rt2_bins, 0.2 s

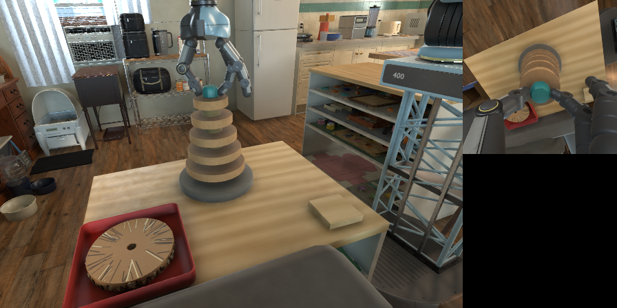R 752 -142 280, 0 0 -100, -88 47 0, 33, tips 0 -29 175, 30 94 176, 0 28 178, -30 94 176. Base. Camera 962 481 431, -34 -82 -46, -91 40 -3

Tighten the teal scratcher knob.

0 128 127 128 128 128 131 198 128 123 129 128 128 128 128 137 131 128 128 128 128 128 128
